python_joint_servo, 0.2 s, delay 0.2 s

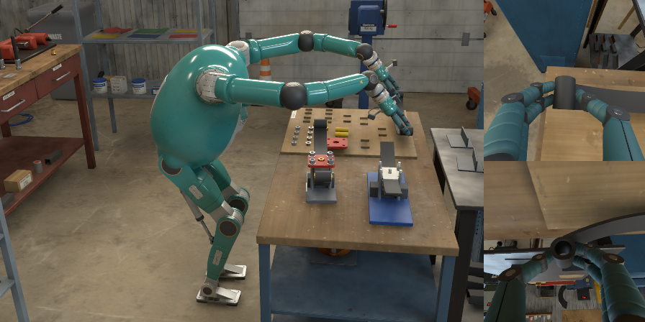R joints 108 56 -71 69 66 -62 -46, 780 -220 100, 62 0 -78, 0 100 0, 25, tips 0 -23 145, 12 18 147, -12 19 145. L joints 113 55 -80 68 -110 58 -44, 783 209 100, 63 1 -78, -1 -100 -1, 25, tips 0 22 145, 12 -20 146, -12 -19 146. Torso joints 381. Base. Camera 519 -2251 886, -16 90 -41, 99 15 -4
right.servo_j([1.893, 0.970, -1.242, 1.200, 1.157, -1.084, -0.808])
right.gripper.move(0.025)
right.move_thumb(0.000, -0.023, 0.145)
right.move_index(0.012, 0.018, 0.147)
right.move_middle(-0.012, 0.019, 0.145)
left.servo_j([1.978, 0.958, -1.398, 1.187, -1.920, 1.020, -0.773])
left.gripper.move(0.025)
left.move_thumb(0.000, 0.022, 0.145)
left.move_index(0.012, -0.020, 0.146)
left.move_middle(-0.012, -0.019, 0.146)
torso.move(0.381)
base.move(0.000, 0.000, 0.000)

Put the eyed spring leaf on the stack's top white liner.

right.servo_j([1.962, 1.054, -1.198, 1.342, 1.189, -1.214, -0.774])
right.gripper.move(0.010)
right.move_thumb(0.000, 0.003, 0.134)
right.move_index(0.012, -0.005, 0.137)
right.move_middle(-0.012, 0.002, 0.139)
left.servo_j([2.067, 1.050, -1.362, 1.320, -1.875, 1.152, -0.758])
left.gripper.move(0.010)
left.move_thumb(0.000, -0.002, 0.134)
left.move_index(0.012, -0.001, 0.139)
left.move_middle(-0.012, -0.001, 0.139)
